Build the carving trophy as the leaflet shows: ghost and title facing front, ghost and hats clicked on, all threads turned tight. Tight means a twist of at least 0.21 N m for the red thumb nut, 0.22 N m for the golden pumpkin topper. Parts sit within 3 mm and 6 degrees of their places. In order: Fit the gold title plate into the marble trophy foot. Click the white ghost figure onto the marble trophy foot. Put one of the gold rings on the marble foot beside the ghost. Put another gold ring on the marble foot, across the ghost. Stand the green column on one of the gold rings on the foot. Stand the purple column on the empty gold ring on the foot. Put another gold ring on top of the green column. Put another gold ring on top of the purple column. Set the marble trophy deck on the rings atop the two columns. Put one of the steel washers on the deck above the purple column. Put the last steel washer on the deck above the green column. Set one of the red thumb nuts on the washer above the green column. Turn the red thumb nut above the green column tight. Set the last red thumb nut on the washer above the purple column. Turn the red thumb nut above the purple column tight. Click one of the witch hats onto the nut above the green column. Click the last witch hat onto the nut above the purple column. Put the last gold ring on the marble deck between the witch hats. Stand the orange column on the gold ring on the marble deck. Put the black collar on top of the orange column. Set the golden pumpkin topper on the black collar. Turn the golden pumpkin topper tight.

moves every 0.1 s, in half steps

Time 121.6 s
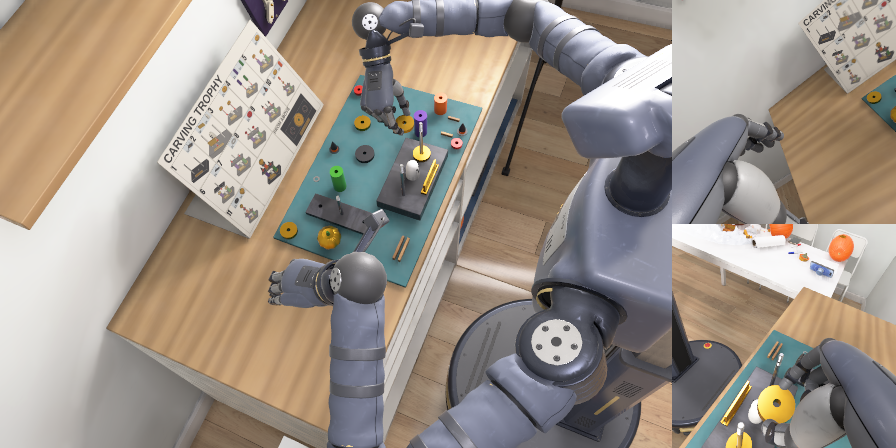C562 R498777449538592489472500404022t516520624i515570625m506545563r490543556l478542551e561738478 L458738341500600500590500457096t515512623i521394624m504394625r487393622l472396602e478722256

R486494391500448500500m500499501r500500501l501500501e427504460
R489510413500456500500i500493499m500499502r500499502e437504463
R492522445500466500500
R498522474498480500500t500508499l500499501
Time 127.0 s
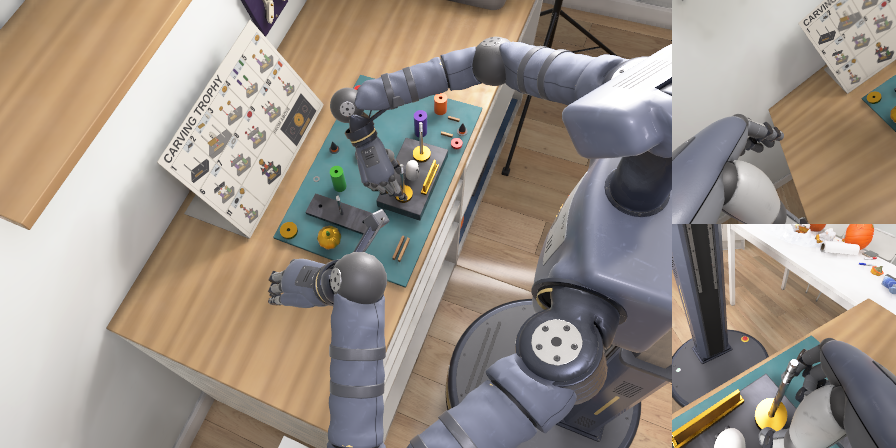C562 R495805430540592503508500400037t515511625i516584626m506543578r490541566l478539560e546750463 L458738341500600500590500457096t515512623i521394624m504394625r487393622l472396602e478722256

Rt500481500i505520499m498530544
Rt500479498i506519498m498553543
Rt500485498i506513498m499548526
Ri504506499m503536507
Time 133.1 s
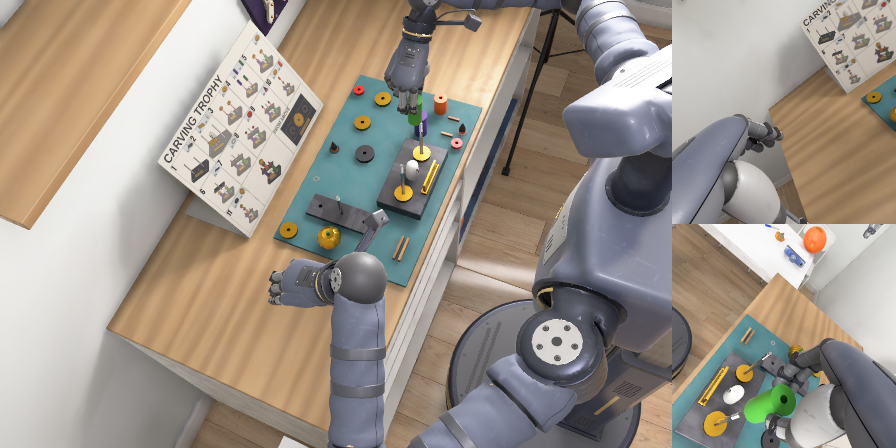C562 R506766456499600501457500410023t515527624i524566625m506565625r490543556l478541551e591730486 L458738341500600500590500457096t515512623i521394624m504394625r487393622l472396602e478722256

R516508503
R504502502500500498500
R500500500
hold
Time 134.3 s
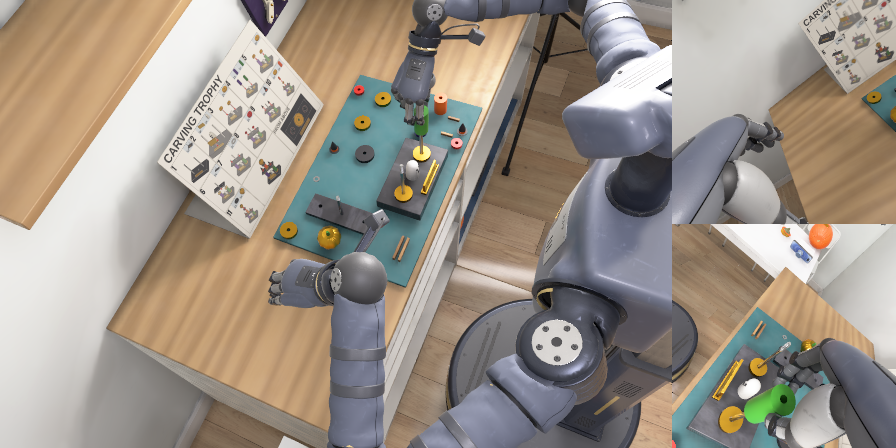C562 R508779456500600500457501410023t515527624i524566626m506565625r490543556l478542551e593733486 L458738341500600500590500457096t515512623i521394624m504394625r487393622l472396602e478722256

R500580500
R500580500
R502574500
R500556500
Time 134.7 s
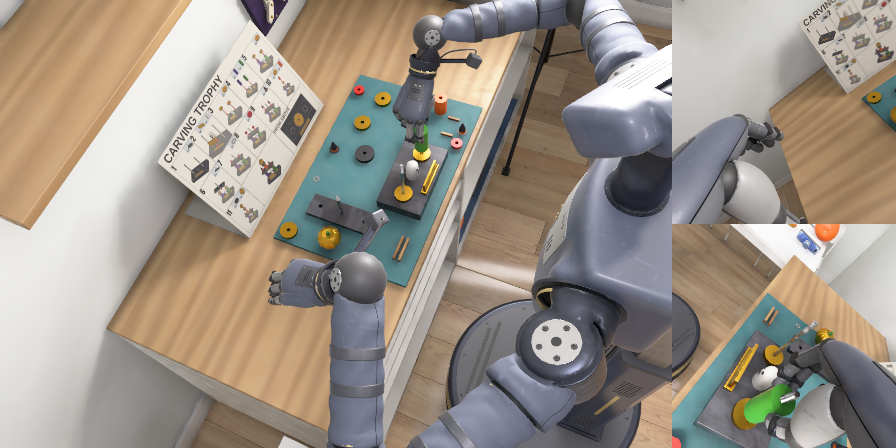C562 R508795457501600500457500410023t515527624i524566626m506565625r490543556l478542551e593739484 L458738341500600500590500457096t515512623i521394624m504394625r487393622l472396602e478722256

R500536500
hold
hold
R500500498
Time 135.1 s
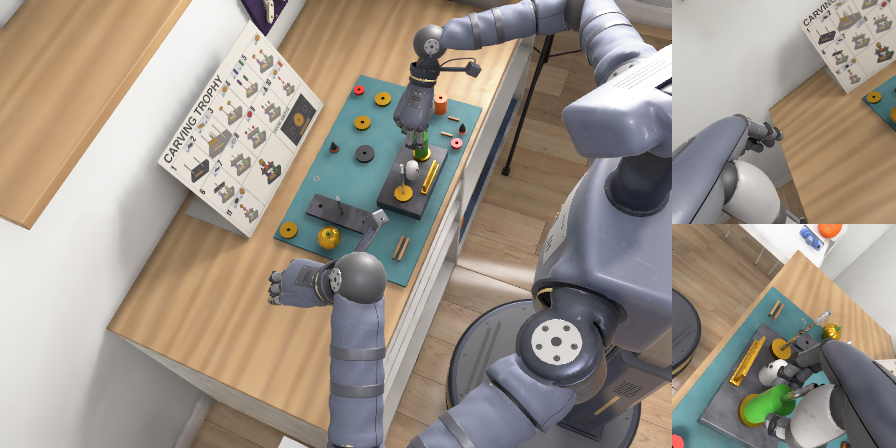C562 R508800457500600500457501410023t515527624i524566626m506565625r490543556l478542551e593741484 L458738341500600500590500457096t515512623i521394624m504394625r487393622l472396602e478722256

hold
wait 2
Rt500506499i499496499m500498499
Rt500499500i500501500m500501500
Rt500498500i500502500m500502500
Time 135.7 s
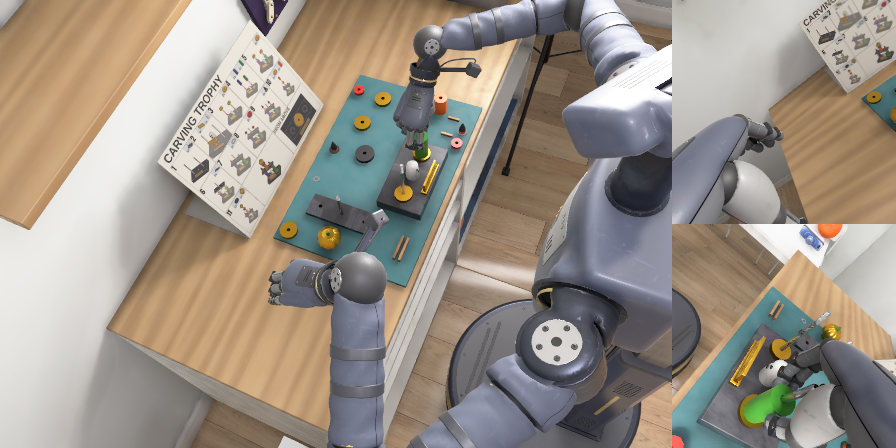C562 R508800456500600500457501410026t515526624i524567626m506566625r490543556l478542551e593741484 L458738341500600500590500457096t515512623i521394624m504394625r487393622l472396602e478722256

Rt500497500i500503500m500503500
Rt500497500i500504500m500504500
Rt500494500i500506500m500507500r500498502l500499501
Rr500499504l500499503
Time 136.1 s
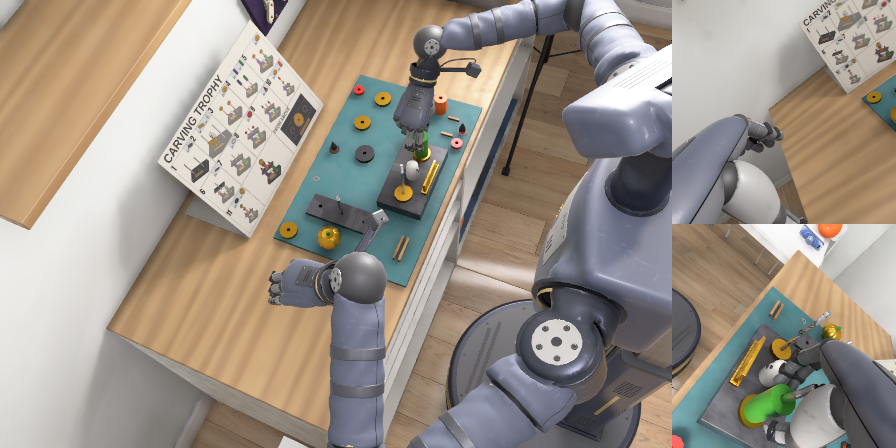C562 R508800456500600500457501410036t515521624i524573626m506572625r490542557l478541551e593741484 L458738341500600500590500457096t515512623i521394624m504394625r487393622l472396602e478722256

Rt500499500i500501500m500501500r500497505l501497504
R500480500500502500500t500498500i500502500m500503500r500499506l501499505
R500452502500504500500m500502500
R501422510500508500500r500500504l501500503e513464511
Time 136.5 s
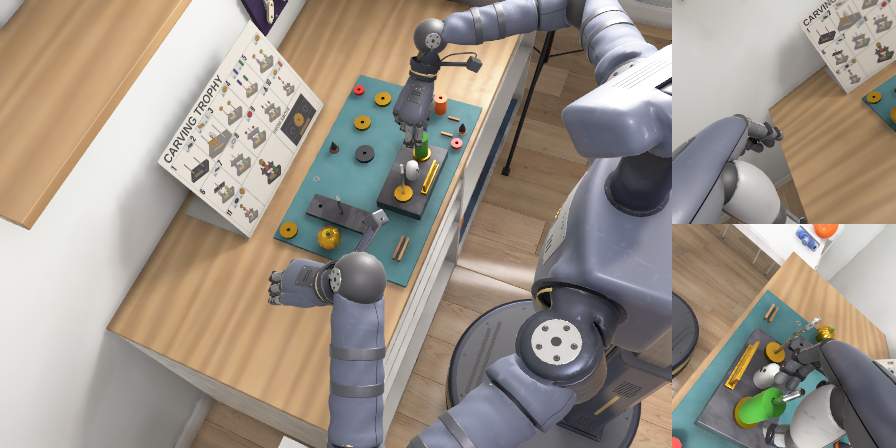C562 R508794457500600500456501410041t515519624i524575626m506575625r490540563l479539557e593739484 L458738341500600500590500457096t515512623i521394624m504394625r487393622l472396602e478722256

R503404518500514500500l500500502e517454513
R503408540500518500500r500500502l500500502
R503428564498520500500
R504480579498520500500r500500501
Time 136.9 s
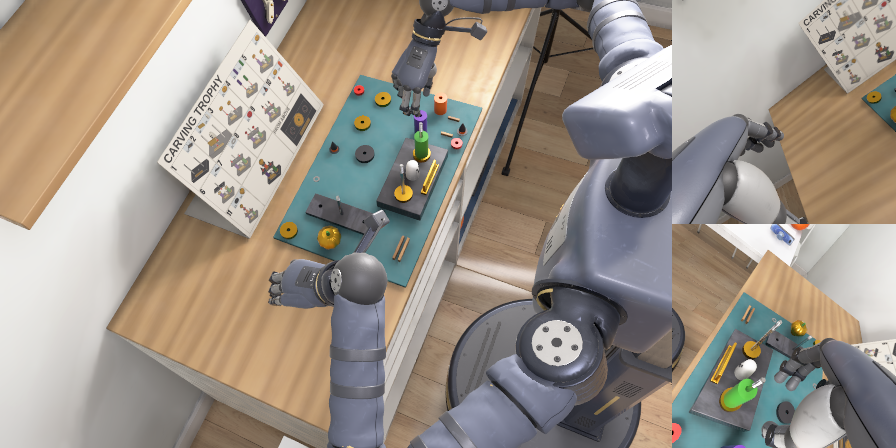C562 R509776467500600500444500417042t515519624i524575626m506575625r490540565l478539559e597731486 L458738341500600500590500457096t515512623i521394624m504394625r487393622l472396602e478722256

R504538577500520500500
R504580558500520500500
R503594536500518500500
R501584516502516500500
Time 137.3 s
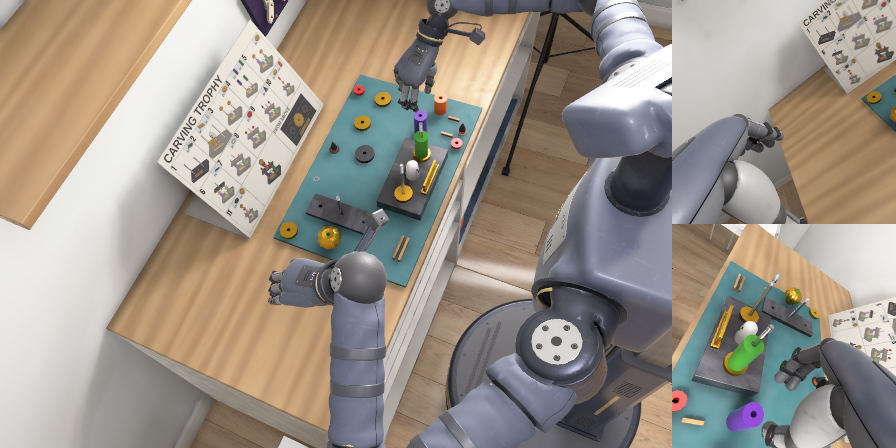C562 R510793478500600499433500426042t515519624i524575626m506575625r490540566l479539559e600733485 L458738341500600500590500457096t515512623i521394624m504394625r487393622l472396602e478722256

R500560506502514500500
R500534502
hold
hold
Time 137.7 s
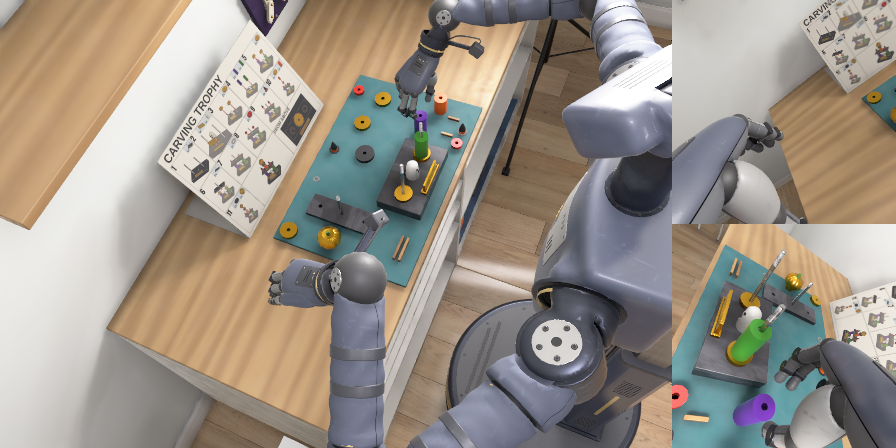C562 R510799478500600500429500429042t515519624i524575626m506575625r490540566l479539559e600736485 L458738341500600500590500457096t515512623i521394624m504394625r487393622l472396602e478722256

hold
hold
R500522498500502500500
R500544498
R500550500
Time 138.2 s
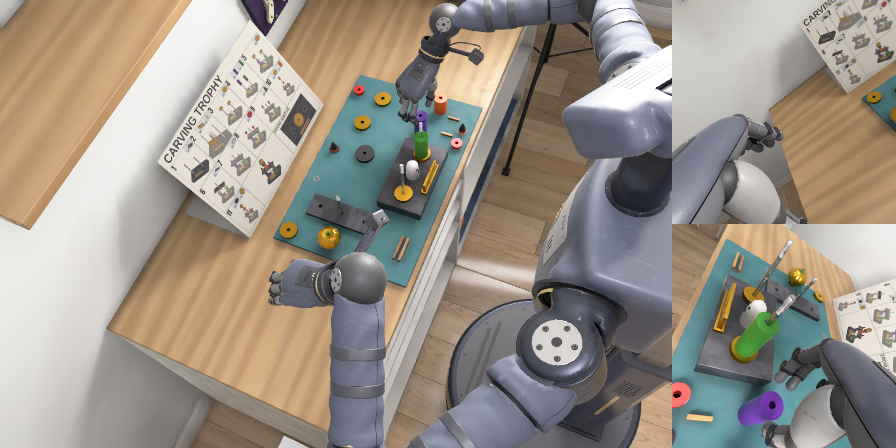C562 R510805478500600500429500430042t515519624i524575626m506575625r490540566l479539559e600738484 L458738341500600500590500457096t515512623i521394624m504394625r487393622l472396602e478722256

R500540502t500504500i500495500m500496500
R500526500t500510500i500494500m500490500
R500514500t500505500i500494500
R500506498t500504500i500494500m500495500
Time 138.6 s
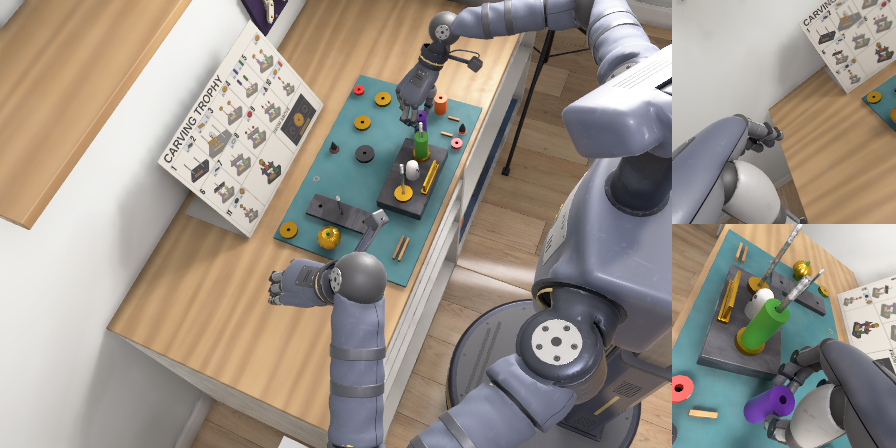C562 R509810478500600500429500430028t515525624i524569626m506567625r490540566l479539559e598740483 L458738341500600500590500457096t515512623i521394624m504394625r487393622l472396602e478722256

Ri500499500m501500500
Rt501513497i499494498m500496498r500500499l500500499
Rt502524493i498490497m500490496r500500497l501500497
Rt503529489i498486495m499487494
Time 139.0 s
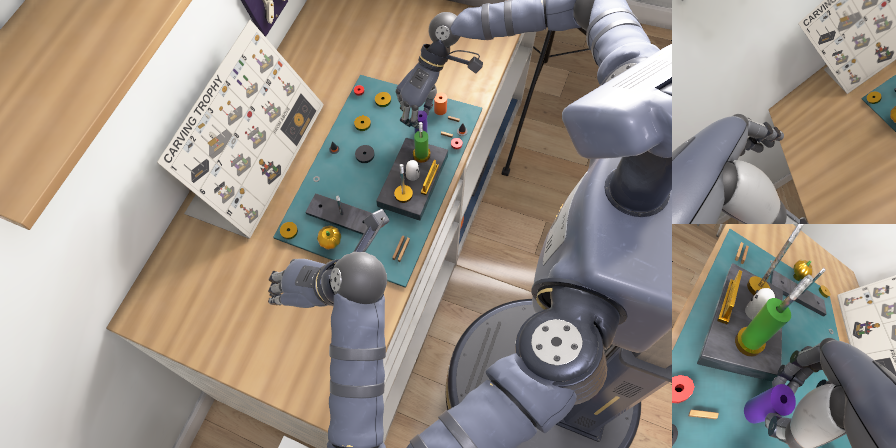C562 R509810478500600500429500430024t515528624i524567625m506566625r490540564l479539557e598741483 L458738341500600500590500457096t515512623i521394624m504394625r487393622l472396602e478722256

R500500500t503527490i498486496m499487495r500500497
R500496500t503527490i498484496m499486495r500500497l501500498
R498474498t503527490l500500498e502482506
R494448498t503526490r500500497l500500498
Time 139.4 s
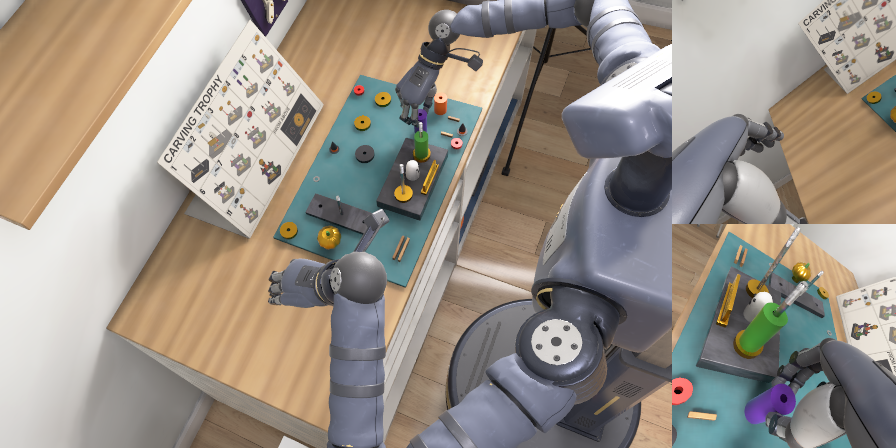C562 R509807478500600500429500430022t515529624i524567626m505565625r490540561l479539555e599739484 L458738341500600500590500457096t515512623i521394624m504394625r487393622l472396602e478722256

R479424488t502523492i498487496m500489496r500500497l500500498
R462412477t502519494i498490497m501491497l500501498
R449412464t501515495i498491497m501493497r500501498l500501498
R445418454t501512497i498493498m501494498r500501498
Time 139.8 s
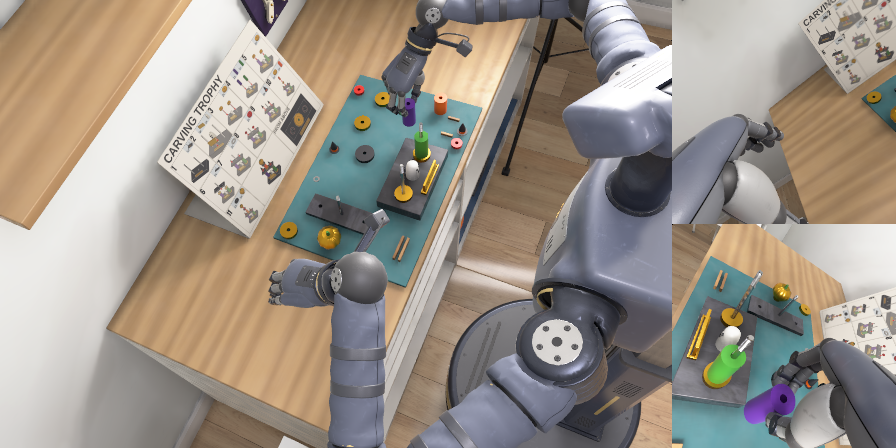C562 R501789472500600500429500430023t515528624i524567625m506566625r490540558l479540552e595735485 L458738341500600500590500457096t515512623i521394624m504394625r487393622l472396602e478722256

R446426444t501511497i499494498m500495498l500501499
R453432436t501513497i499492498m500494498r499501499l500501499
R462436425t501516496m500493498
R472440416t502519494i498490497m500491497r500501499e462488499
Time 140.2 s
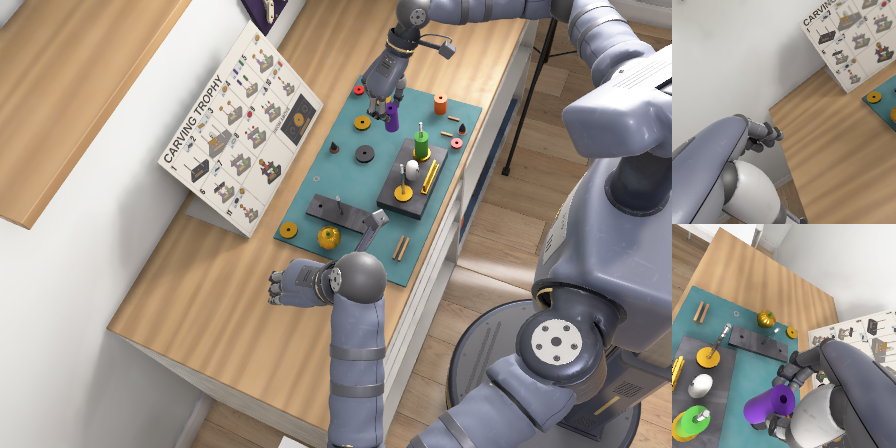C562 R491775458500600500429500430024t515528624i524567625m506566625r490541557l478541551e585734485 L458738341500600500590500457096t515512623i521394624m504394625r487393622l472396602e478722256

R487448407t502520494r500502499e470486500
R501456404t502519494
R517468405t502518495
R529478414
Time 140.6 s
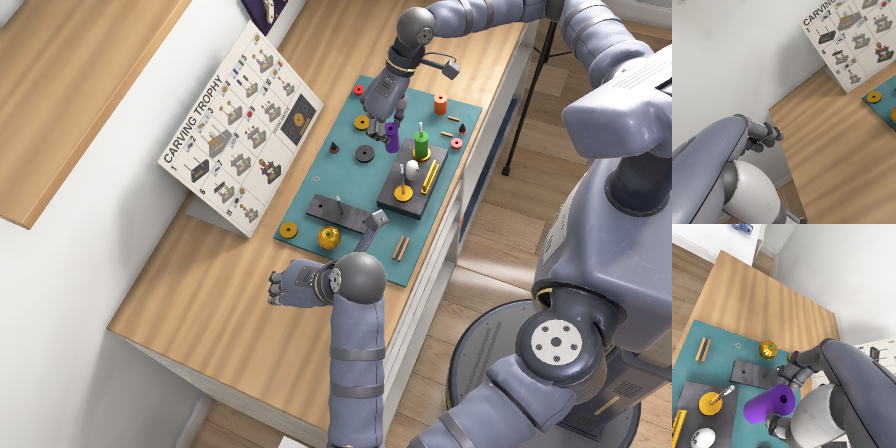C562 R493766438500600500429501430023t515528624i524567625m506565625r490543556l478541551e580732485 L458738341500600500590500457096t515512623i521394624m504394625r487393622l472396602e478722256

R527492436
R521504459
R511508481
R504504494
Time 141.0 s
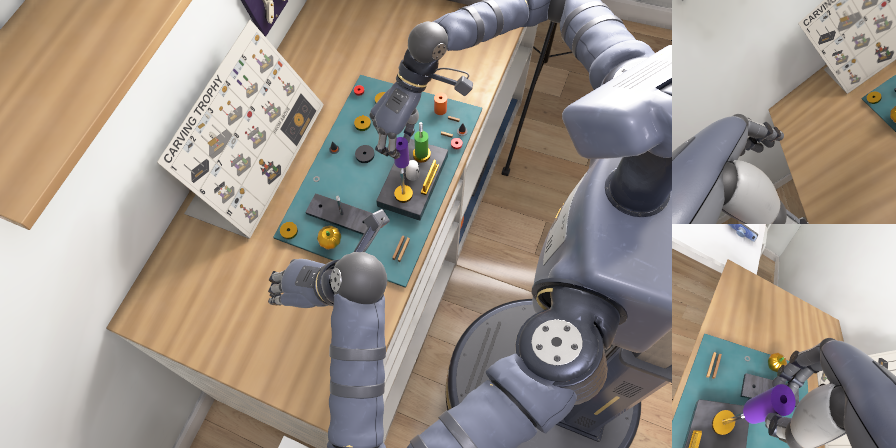C562 R496767430500600500429500430023t515528624i524567625m506565625r490543556l478541551e580733485 L458738341500600500590500457096t515512623i521394624m504394625r487393622l472396602e478722256

hold
hold
R500510502500500502500
R500520502500500504500t502517495i498491498m500492497
R500516502
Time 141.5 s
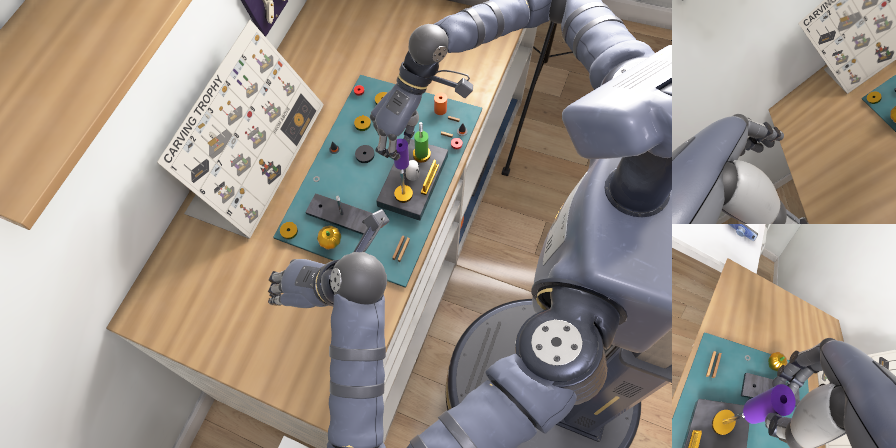C562 R496769430499600500429499430023t515528624i524567625m506565625r490543556l478541551e581734485 L458738341500600500590500457096t515512623i521394624m504394625r487393622l472396602e478722256

hold
hold
hold
R500506498498500498500
R500518500496500498500t502516495m500493497
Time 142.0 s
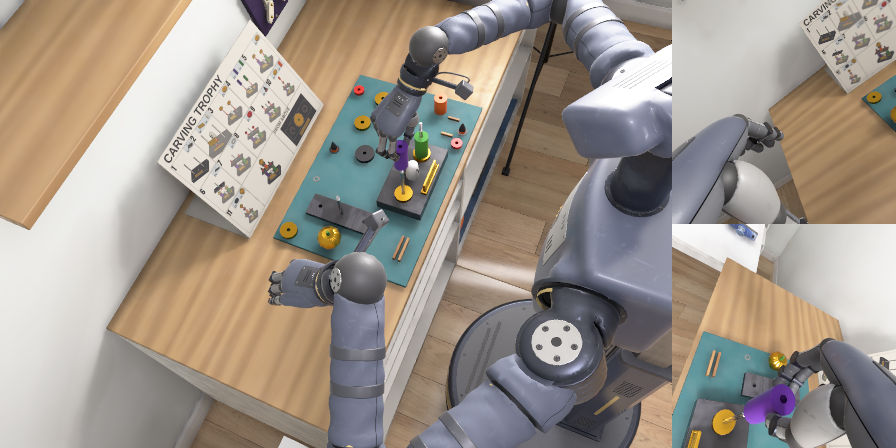C562 R496770430499600499429499430024t515528624i524567626m506565625r490543556l478541551e581734485 L458738341500600500590500457096t515512623i521394624m504394625r487393622l472396602e478722256

R500542500
R500566500
R500578500
R500578500t502519495i499489497m500491497
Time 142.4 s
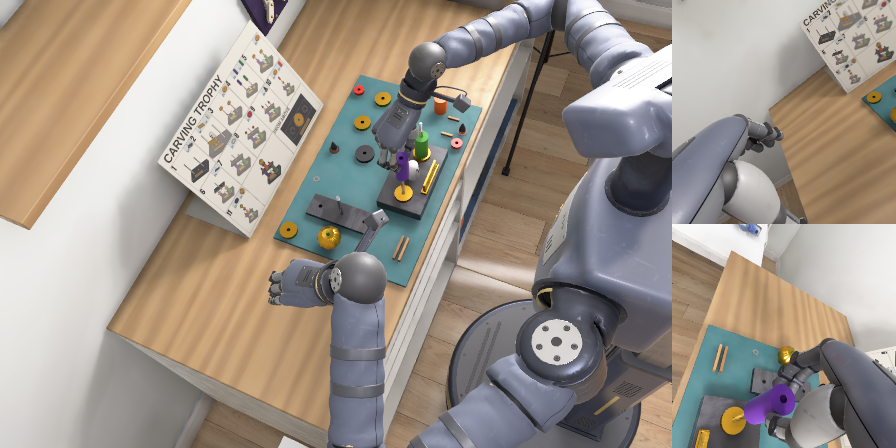C562 R496782430500600498429498430024t515528624i524567626m506565625r490543556l478541551e583739484 L458738341500600500590500457096t515512623i521394624m504394625r487393622l472396602e478722256

R500580500t502520494e505522492
R500576498
R500558500m500491496
R502538500t502518495i498490497
